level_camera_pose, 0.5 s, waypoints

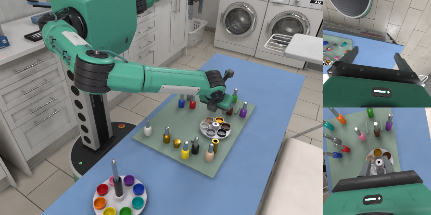R 229 605 770, 29 85 44, 84 -1 -54, 38. L 182 411 1346, 1 100 0, 52 0 85, 110. Base. Camera 721, 0 61 79, 100 -1 0
R557651442529585544584499446038 L546603587501600500552500585110 B500500500

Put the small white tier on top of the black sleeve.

R557669442530585544583500445038
